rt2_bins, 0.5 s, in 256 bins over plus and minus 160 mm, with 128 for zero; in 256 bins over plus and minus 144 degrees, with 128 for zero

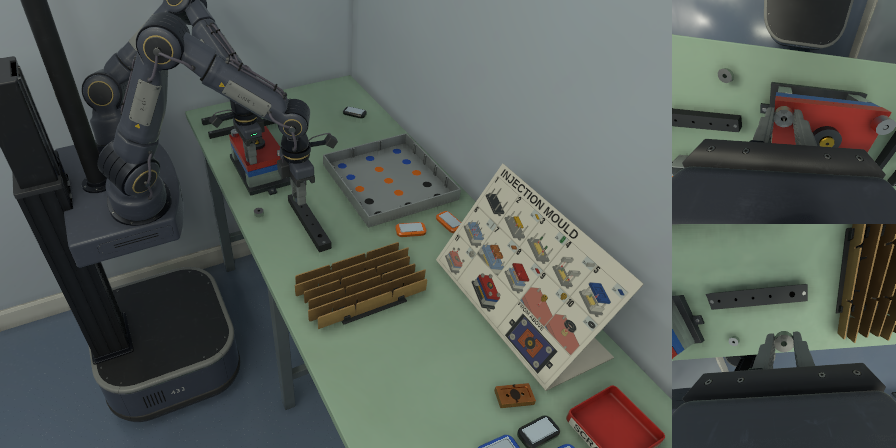R 428 -365 160, 0 0 -100, 0 -100 0, 25. L 385 -92 116, -1 0 -100, -3 100 0, 27. Base. Camera 67 -1402 1058, 30 68 -67, 91 -41 0

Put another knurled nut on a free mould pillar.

0 128 128 128 128 128 128 255 128 128 128 128 128 100 254 128 128 128
